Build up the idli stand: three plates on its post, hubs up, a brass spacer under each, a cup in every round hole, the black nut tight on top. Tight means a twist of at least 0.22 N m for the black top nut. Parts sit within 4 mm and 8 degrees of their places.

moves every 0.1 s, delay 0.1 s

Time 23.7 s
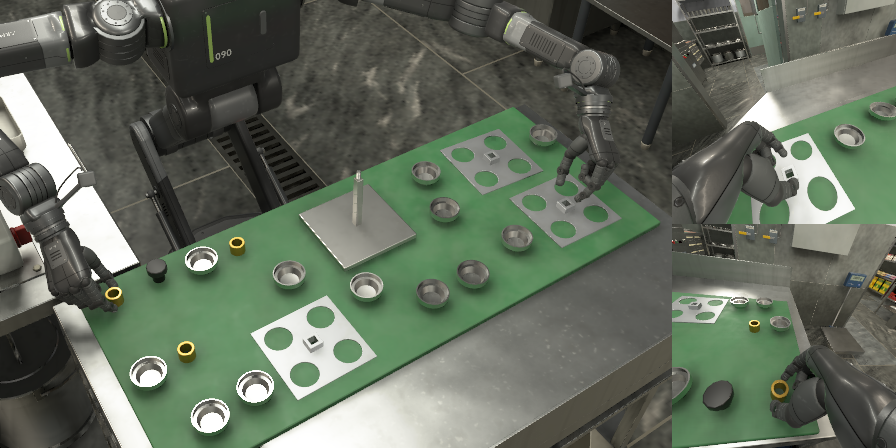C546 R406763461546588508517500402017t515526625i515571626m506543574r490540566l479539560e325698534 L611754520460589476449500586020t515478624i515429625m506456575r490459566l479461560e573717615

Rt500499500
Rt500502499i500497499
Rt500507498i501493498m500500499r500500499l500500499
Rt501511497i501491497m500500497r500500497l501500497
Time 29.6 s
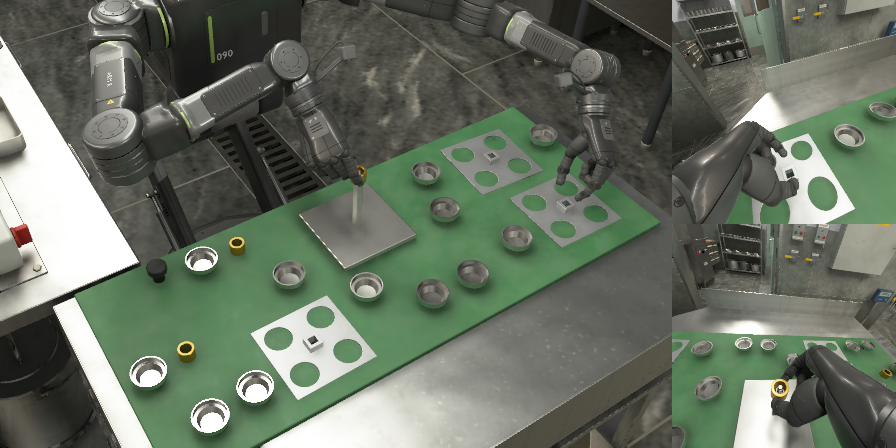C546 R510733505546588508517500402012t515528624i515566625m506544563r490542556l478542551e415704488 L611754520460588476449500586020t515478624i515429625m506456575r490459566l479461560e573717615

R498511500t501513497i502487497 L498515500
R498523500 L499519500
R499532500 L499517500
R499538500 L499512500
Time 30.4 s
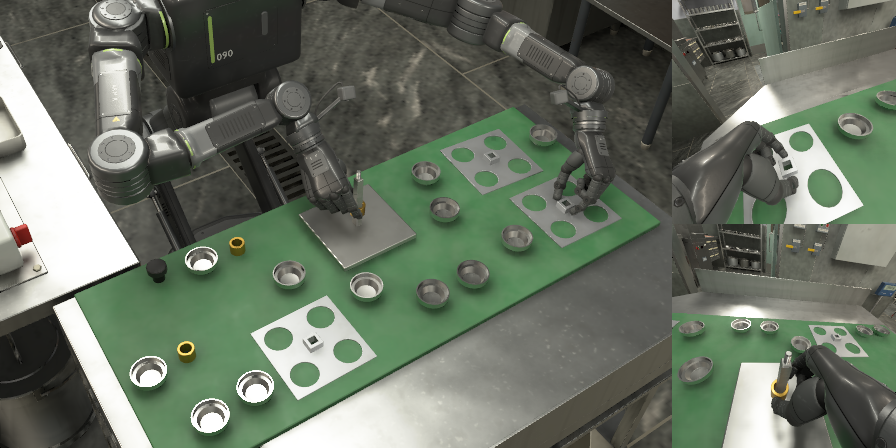C546 R510754505546588508517500402012t515529624i515566626m506545563r490543556l478542551e414715489 L611763520460588476448500586016t516475624i515432626m506456575r490459566l479461560e572721615

R499512500t501509498i502490497 Lt499496500i500506500
R499506500t500503499i500496499 Lt499496500i500506500
R499503501t500499500i500501500 Lt500496500i500501499
Rt500499500i500502500 L498500501500500500500t500497499i500506498m500500499l500500499
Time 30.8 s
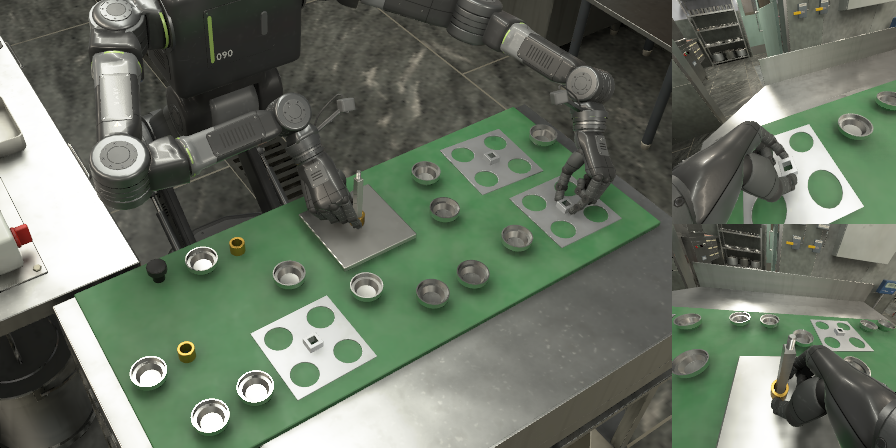C546 R510760505546588508517500402014t515527624i515567626m506545563r490543556l478542551e413719489 L611763520460588476448500586011t515472625i515434626m506456575r490459566l479461560e572721615

R499499500t500499500i500502500 Lt500492498i501511497m500500497r500500498l500500498
Rt500498500i500502500 Lt501488497i502516496r500500497l500500497
R498498499t500494500i500505500m500499502r500499501l500499501 Lm500500497
R496494499t500494500m500499505r500498504 Lt501488497m500500497r500500497l501500497
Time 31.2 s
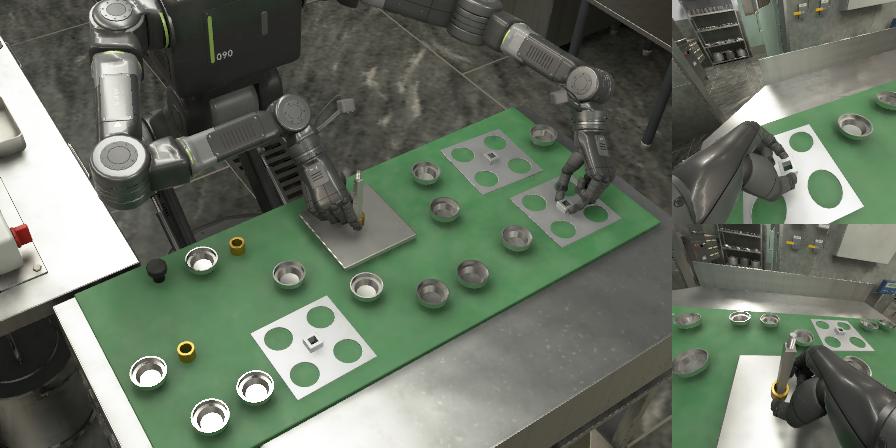C546 R510760505546588508517500402017t514526624i515569626m506545563r490543556l478542551e413719489 L611763520460588476448500586010t515471624i515436626m506456572r490459564l479461558e572722615

R493488498m500500506l500499504 L498499501m500500497r500500497
R488481496m500500506r500499507l500499503 L497495501m500500497l501499498
R481476492t501498500i500501500m500500506l501499506 L495490501m500500497r499500497l500500498
R472476482500500501500t501493500i500506500m500499504r500500504l500500503 L488480499t501490497i502512497m500500497l500500498
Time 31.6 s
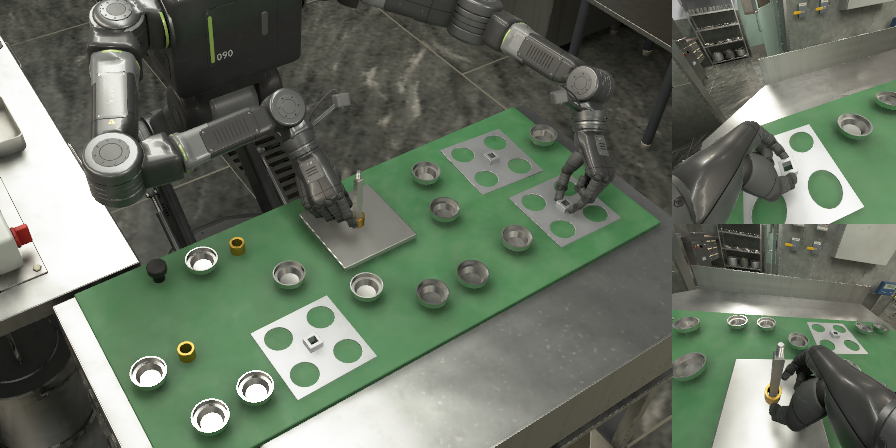C546 R507755504546588508517500402024t514521624i515574626m506544570r490541562l478540554e411717489 L611763520460588476448500586010t515471624i515436626m507456568r491459561l479460555e572721615

R464481473t500488500i500512500m500499503r500500502l500500503 L479472497t500493498i501508498m500500497r500499497l500500498
R459486465500500501500t500488500i500512500r500500502l500500502 L467467496t500495498i501507498m500500497r500499498
R459490462500500502500m500500501 L458466494t500493498i501508498l500499499e504486516
R460493461500500502500m500500501 L452467494t501491498i502509498m500499499r499499499
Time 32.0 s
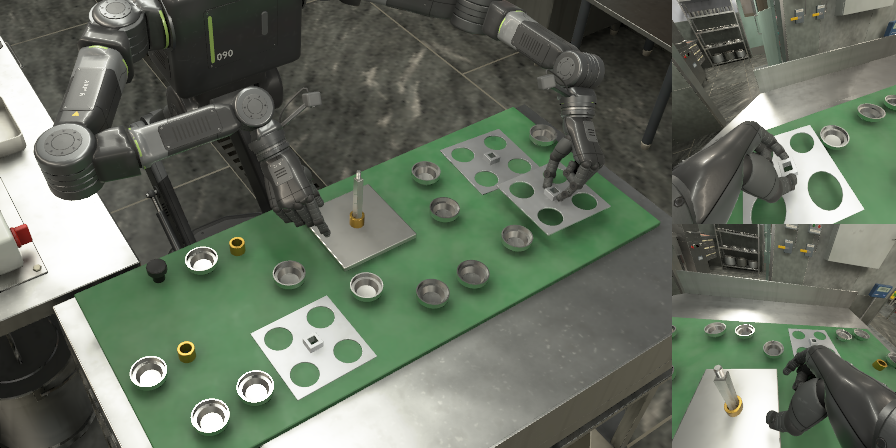C546 R493748492545589508517500401041t515509624i515585626m506543573r490541566l478540558e394711487 L602753518460588476448500586011t515472624i515436626m507456565r490459558l479460553e573719620

R461494460500500502500 L450469493t501489497i501510497m500499499l500499499
R460497460500500502500l501499501 L448472493500499501500t502488497i502511497r500499499l500499499
R460497459499500502500 L447472492t502487497i502513496m500500499r500499499
R460499459499500502500 L447474493t501486497
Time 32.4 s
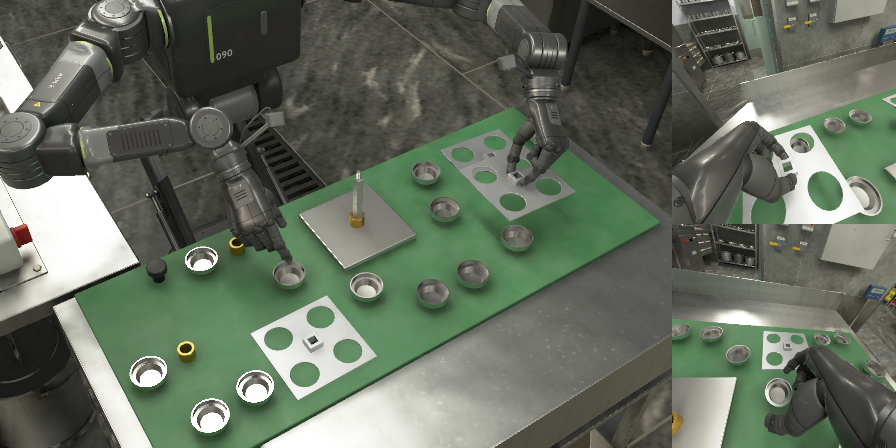C546 R475746474542591508517500402044t515507624i515587626m506543574r490541566l479539560e371708492 L579740515460588475447500585011t515471624i515436626m507455563r490458557l478459552e575713625

R461499459499500502500 L446475493r500499499
R461500460500500502500 L446476493500500500500e500490489
R461501459500500503500 L445477493t502487496e500489485
R461502460 L446479493e499490481
